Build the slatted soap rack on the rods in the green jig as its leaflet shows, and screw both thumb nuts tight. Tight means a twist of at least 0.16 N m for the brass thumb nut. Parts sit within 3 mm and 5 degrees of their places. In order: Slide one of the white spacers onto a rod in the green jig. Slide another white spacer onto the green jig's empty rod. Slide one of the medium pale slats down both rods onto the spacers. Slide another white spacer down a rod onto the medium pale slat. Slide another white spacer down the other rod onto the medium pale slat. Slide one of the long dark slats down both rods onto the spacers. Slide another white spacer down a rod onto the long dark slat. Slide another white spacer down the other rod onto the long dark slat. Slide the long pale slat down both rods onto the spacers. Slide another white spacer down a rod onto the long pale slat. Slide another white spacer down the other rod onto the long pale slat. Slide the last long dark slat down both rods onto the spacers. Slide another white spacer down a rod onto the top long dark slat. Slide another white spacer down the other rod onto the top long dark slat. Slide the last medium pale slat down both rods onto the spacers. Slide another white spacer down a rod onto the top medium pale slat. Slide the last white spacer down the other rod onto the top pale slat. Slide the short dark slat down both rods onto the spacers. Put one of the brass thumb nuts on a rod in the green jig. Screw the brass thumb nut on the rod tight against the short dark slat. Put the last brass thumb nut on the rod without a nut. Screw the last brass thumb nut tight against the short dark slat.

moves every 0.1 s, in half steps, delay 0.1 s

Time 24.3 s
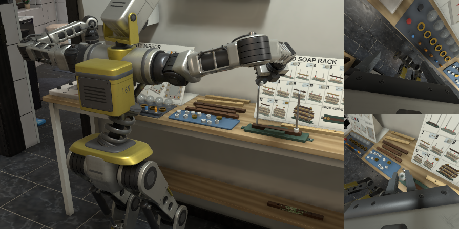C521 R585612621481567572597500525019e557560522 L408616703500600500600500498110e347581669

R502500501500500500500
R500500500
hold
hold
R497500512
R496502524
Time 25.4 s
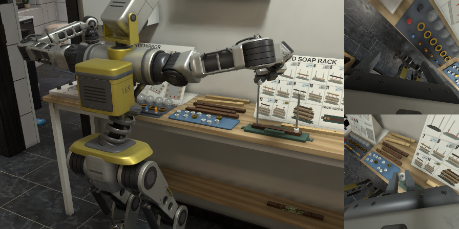C521 R584613628481567572597500526019e561562526 L407616703500600500600500498110e348581669

R500510500
R500510500
R500510500
R500508500
hold
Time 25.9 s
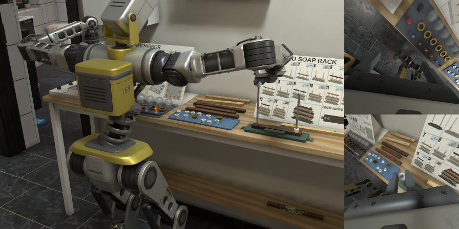C521 R583615628481567572597500526019e561563526 L407616703500600500600500498110e348581669

hold
hold
R500516500
R500534500
R500558500
R500576500
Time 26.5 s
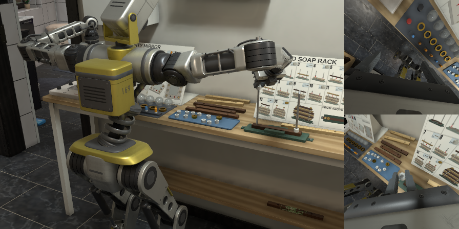C521 R583621628481567572597500526019e563565527 L407616703500600500600500498110e348581669

R500586500
R501590498
R501590498
R500586500
R501576498
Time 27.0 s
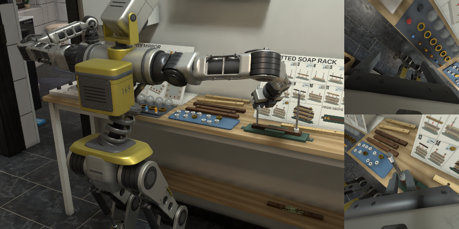C521 R583645628481567572597500526019e568576531 L407616703500600500600500498110e347581669

R501562498
R500540500
R500518500
R500504500
hold
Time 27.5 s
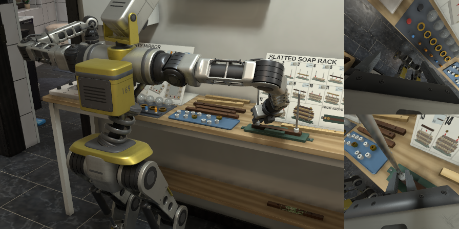C521 R584657628481567572597500526019e569580533 L407616703500600500600500498110e347581669

R500500500
hold
R500500500500500500514
R500500500500500500508
R501498498
R504492486
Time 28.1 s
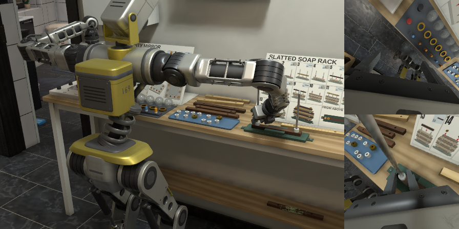C521 R584657628481567572597500526027e569581533 L407616703500600500600500498110e348581669

R502486472498498499500
R483482460495494498500
R460482451493488497505
R429488453487478494500
R408494465482472492500
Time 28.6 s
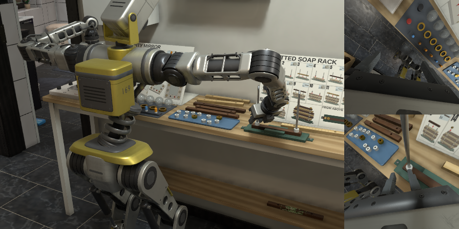C521 R578653618478571567595499532032e566572529 L407616703500600500600500498110e348581669

R410496499482470492500
R425494534482470492500
R444496556484472493500
R459496567485474493500
R468496571486478492500
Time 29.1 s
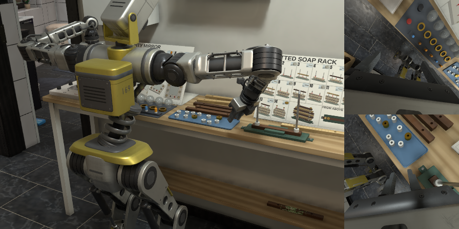C521 R557651624468582547582500557032e568570534 L407616703500600500600500498110e348581669

R474496572488480488500e514668557
R473494575490480489500e507638591
R466494586488476488500
R459496591485472484500 L500502500
R456492597486470483500
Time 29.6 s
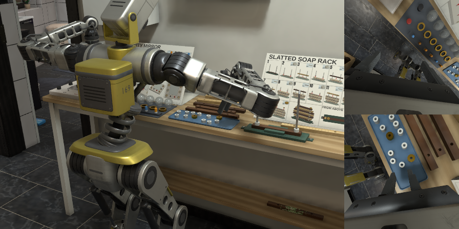C521 R549650646468590529568500573032e572610554 L407616703500600500600500498110e347581669

R456490597488470483500
R456492597490470482500
R459492596490470482500
R467492577491474485500
R478494554496482489500
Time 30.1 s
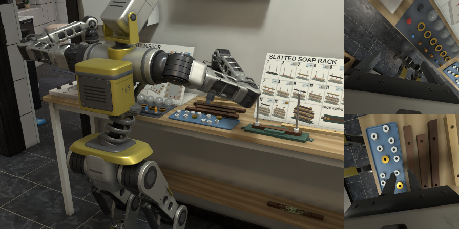C521 R538648672478597510544500590032e566616596 L407616703500600500600500498110e347581669

R487498529499492493500
R495500511
hold
hold
hold
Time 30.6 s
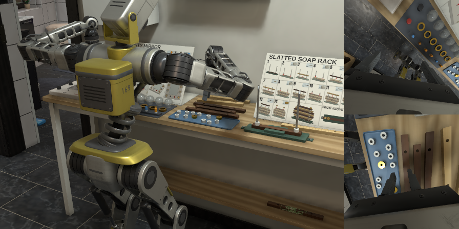C521 R535647678482598508539500592032e562613606 L407616703500600500600500497110e347581669

hold
R500498500 L500498500
R500490500e500490500 L500488500e500490500
R500474500e500476500 L500474500e500474500
R500460500e500462500 L500460500e500462500
R500450500e501456503 L500450500e501456503
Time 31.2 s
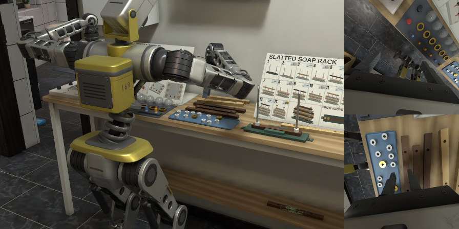C521 R535643678482598508539500592032e562611606 L407611703500600500600500498110e347578669

R500450500e501456503 L500452500e501458503
R498458499e500460500 L500458500e500462500
R498464499e500462500 L500464500e500462500
R500464500e500462500 L500464500e500462500
R502464501e500462500 L500462500e500462500
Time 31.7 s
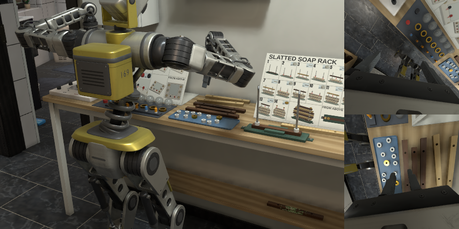C521 R535631678482598508539500592032e562599606 L407599703500600500600500498110e348567669

R500464500e500462500 L500464500e500462500
R500466500e498464499 L500466500e498462499
R500474500e499468497 L500474500e497464497
R500488500 L500488500e499478497
hold
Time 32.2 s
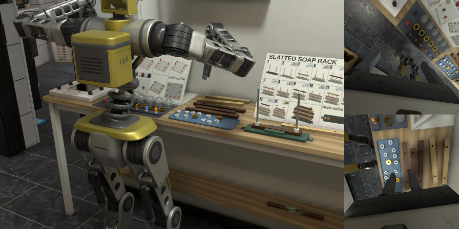C521 R535622678481598508539500592032e562589606 L407591703500600500600500497110e348556669

hold
hold
hold
hold
B509500500
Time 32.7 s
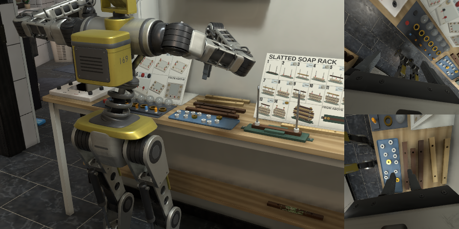C521 R535622678481598508539500592032e562588606 L407591703500600500600500498110e347556669

B524500500
B540500499
B549500499
B551500499
B545500500
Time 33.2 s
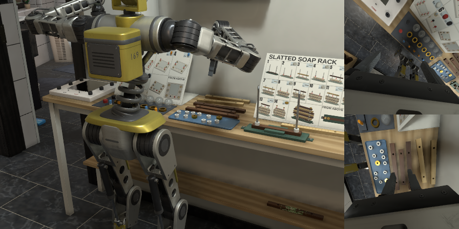C521 R545622693482598508539500592032e569588619 L417591719500600500600500497110e355556682

B534500500
B518500500
hold
hold
hold
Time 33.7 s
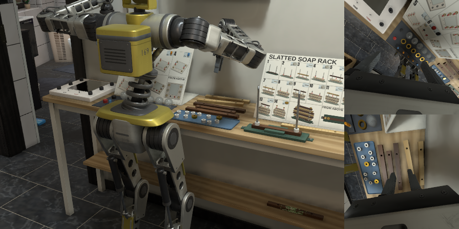C521 R551622704482598508539500592032e577588632 L423591730500600500600500497110e363555695

hold
hold
hold
R500502500
R502518505
R506538511
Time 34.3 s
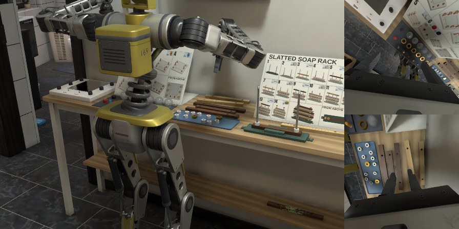C521 R551622704482598508539500592032e577588632 L423591730500600500600500497110e363555695

R511564520
R514586526
R516596527
R514590526
R511570520
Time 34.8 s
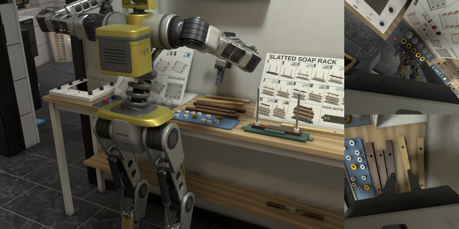C521 R554644710481598507539501592032e571594635 L423591730500600500600500497110e363555695

R507544514
R504522506
hold
hold
hold
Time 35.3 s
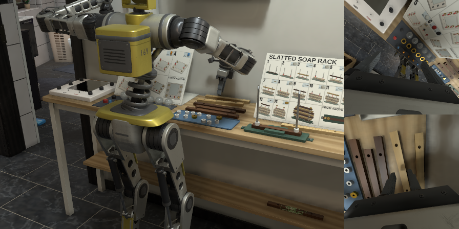C521 R555652712481598508539500592032e569596636 L423591730500600500600500497110e363555695

hold
R500510500
R500522500
R499536502501498503500
R501542503
R502540501
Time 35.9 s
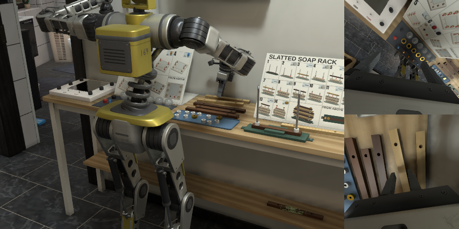C521 R555657713481598508539500592032e568597636 L423591730500600500600500497110e363555695

R500532500
R498522499
R500512500
hold
R500502500
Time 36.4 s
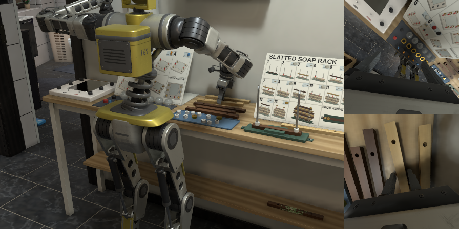C521 R556665713480598508539500592032e566599637 L423591730500600500600500497110e363555695

R500500500500500500480
hold
hold
hold
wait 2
R500488500
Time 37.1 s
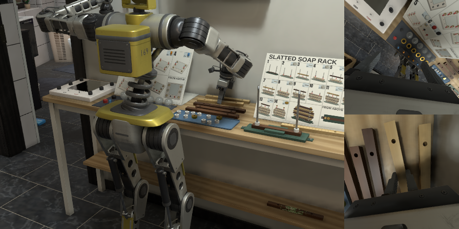C521 R556665713480598508539500592023e566599637 L423591730500600500600500497110e363555695

R502472496
R505454480
R508440462500502500500e536496459
R513432442
R515430428499502502500
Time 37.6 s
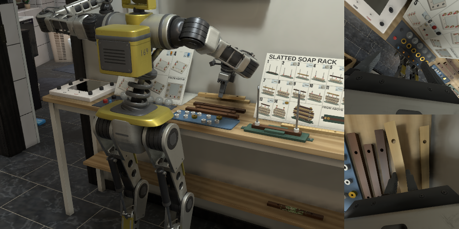C521 R557651705481598509540499592023e574597628 L423591730500600500600500497110e363556695

R517432422499504502500
R517432422
R517430422497502501500
R516430421497504501500
R516432421
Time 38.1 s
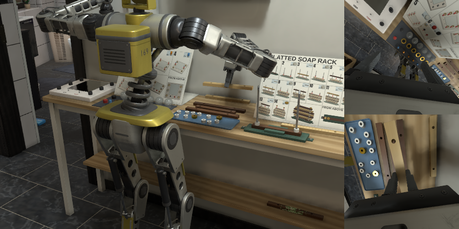C521 R562632684481598510543499590023e585591608 L423591730500600500600500497110e363556695

R517432422497502501500
R517430422499504502500
R517430422
R517430422498502499500
R517432422498502499500
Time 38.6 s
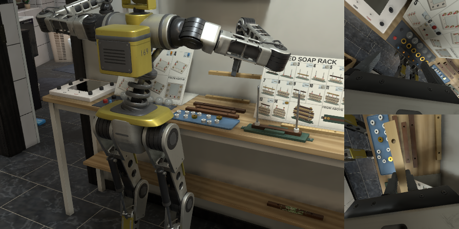C521 R566615664481598510545499589023e590582593 L423591730500600500600500497110e363556695

R520436421499504502500
R525444419
R534464414499502502500
R541484409499504502500
R546494407500504500500
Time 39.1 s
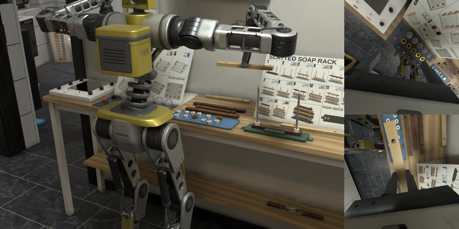C521 R573601642481598510547500588023e588563568 L423591730500600500600500497110e363556695

R548498408
R551498407500504500500
R551498407
R549500406498502499500
R545500410498502499500
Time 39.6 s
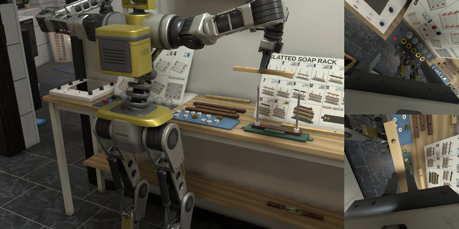C521 R586601616481598511550500587023e570535546 L423591730500600500600500497110e363556695

R535500432
R523500458498502499500
R512500479
hold
hold
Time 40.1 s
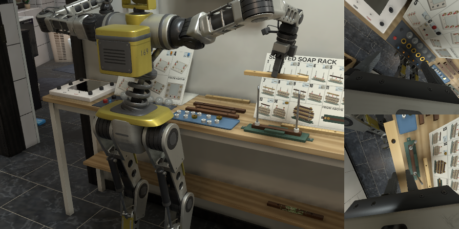C521 R593601602482598511551500586023e561531540 L423591730500600500600500497110e363556695

hold
hold
R508516517
R517532536
R525540546
R528542550
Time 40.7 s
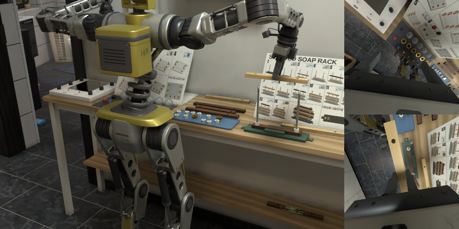C521 R596605608482598510551500586023e565533543 L423591730500600500600500497110e363556695

R522538543
R516530533
R511520520
R507514510
R501512503
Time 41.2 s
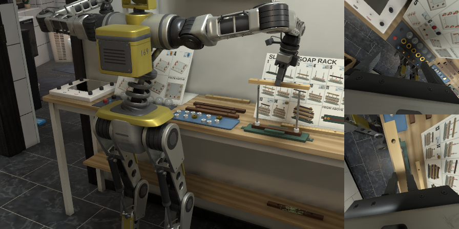C521 R600614617482598511551500586023e576541550 L423591730500600500600500497110e363556695

R500512500
R500514500
R500512500
R499508502
hold
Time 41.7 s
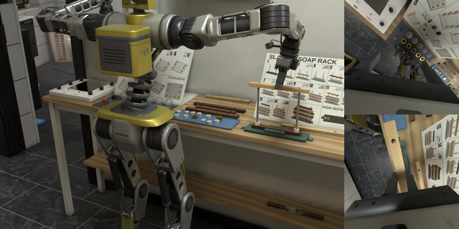C521 R601617617482598511551500586023e577542551 L423591730500600500600500497110e363556695

hold
R498500499
R498504499
R498520499
R499540502
R499568502
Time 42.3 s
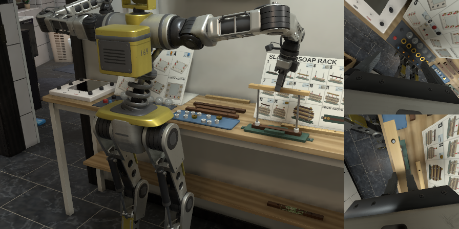C521 R601620617482598511551500586023e577542551 L423591730500600500600500497110e363556695

R499594502
R497602501502500501500
R497600501
R497594501
R497582501
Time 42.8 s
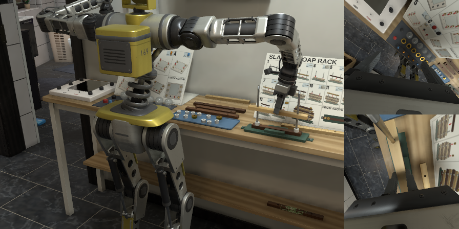C521 R601645617482598510551500586023e582551556 L423591730500600500600500497110e363556695

R497554501
R497526501
hold
R497504501
hold
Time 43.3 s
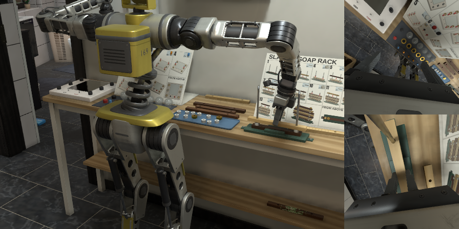C521 R601655617483598511551500586023e585557560 L423591730500600500600500497110e363556695

hold
R497502501501500503515
R497502501501500503509
hold
hold
R500496500
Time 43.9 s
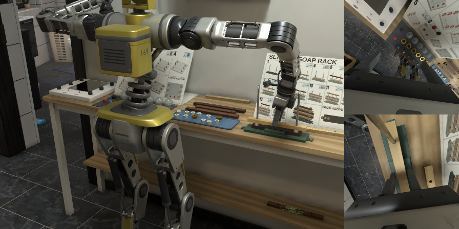C521 R600655617482598511551500586032e585558560 L423591730500600500600500497110e363556695

R500484500
R499464502
R497440503502502501500
R492418507503504503496
R480406515505506509500
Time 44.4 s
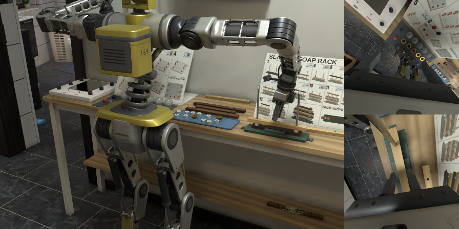C521 R600645617482598512552500585031e582551556 L423591730500600500600500497110e363556695

R468404523508510512500e477470472
R464402527509512513500
R460404530509514515500
R457414531510514516500
R454432534510514516500
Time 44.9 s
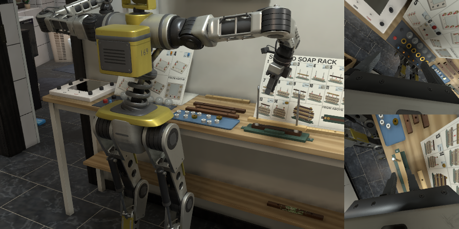C521 R592621623474594520560499580028e577544551 L423591730500600500600500497110e363556695

R444476543511514514500
R436522550511514514500
R430550554511514514500
R429558556514514513500
R429562556515514511500
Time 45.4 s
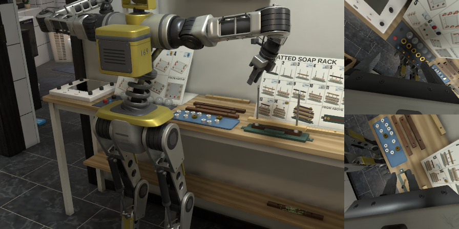C521 R576618636466588534570500571028e578545551 L423591730500600500600500497110e363556695

R429562556512514512500
R429562556512514512500
R429562556513514510500
R430560554516514509500
R430560554516514509500
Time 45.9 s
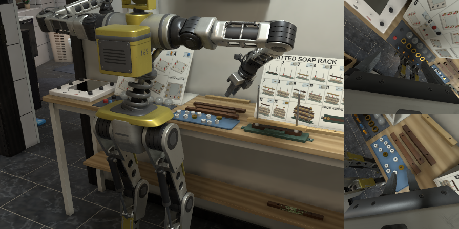C521 R554637653462577551580500560028e586563563 L423591730500600500600500497110e363556695

R430560554514514508500
R433556551514514508500
R450542539512512508500
R469528525506508505500
R485514513
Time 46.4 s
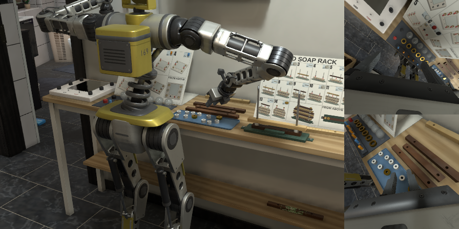C521 R537651666462567564586500550028e585584572 L423591730500600500600500497110e363556695

hold
hold
hold
hold
R501514498
R502528495
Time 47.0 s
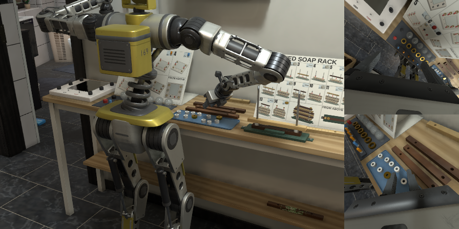C521 R536652667463567565587500550028e585585572 L423591730500600500600500497110e363556695

R501540494
R501542494
R500534496
R500520500
R502508501
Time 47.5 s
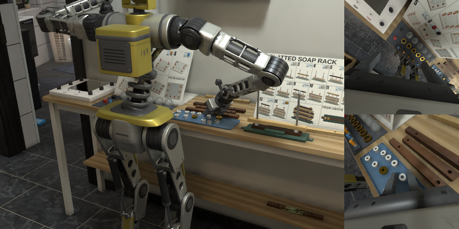C521 R536661665463567564587500550028e583589573 L423591730500600500600500497110e363556695

hold
hold
R500500500501500498488
hold
hold
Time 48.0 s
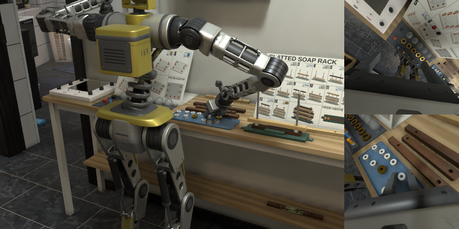C521 R537662666463567565587499550019e583590573 L423591730500600500600500497110e363556695

hold
R500500500499500502496
hold
hold
hold
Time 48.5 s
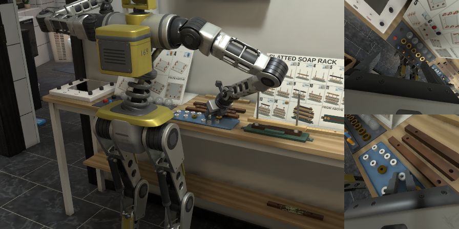C521 R537662666463567564587500550019e583590573 L423591730500600500600500497110e363556695

R500486500e504490500
R503470497e509476495
R520450485e516448483
R534436474e519424473
R536442473e514424473
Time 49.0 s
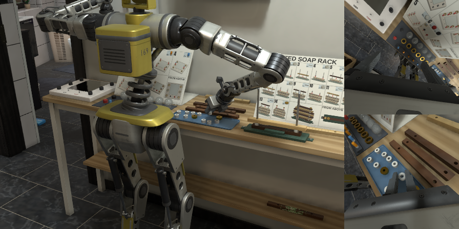C521 R539656664463567564587500550019e585584572 L423591730500600500600500497110e363555695

R531456475
R530462476
R533462475
R533462475
R531462475
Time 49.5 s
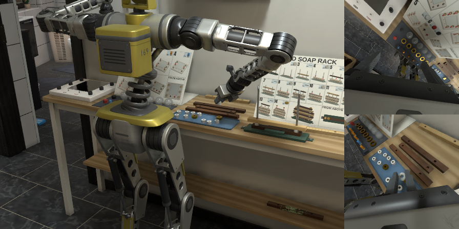C521 R548643657463567565587500550019e586566564 L423591730500600500600500497110e363556695

R531462475
R532462477
R532462477
R532462477
R533462475
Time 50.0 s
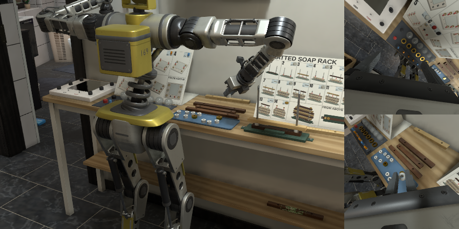C521 R557632650463567564587500550019e582553556 L423591730500600500600500497110e363556695

R533462475
R533462475
R533462475
R531462475
R534460474
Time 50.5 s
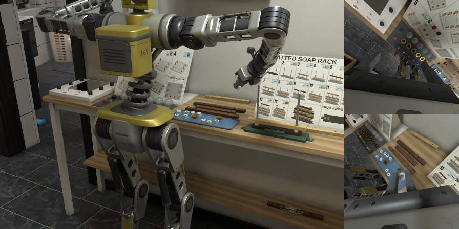C521 R567620642463567564587500550019e574543547 L423591730500600500600500497110e363556695

R549450465
R563442454
R573458445
R582484440
R588502436
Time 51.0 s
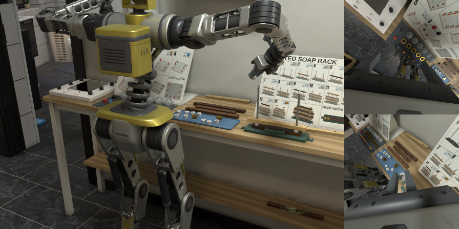C521 R583608630463567565587500550019e567539541 L423591730500600500600500497110e363556695

R589510435500500500500
R587514434
R589514435
R589514435
R585512437
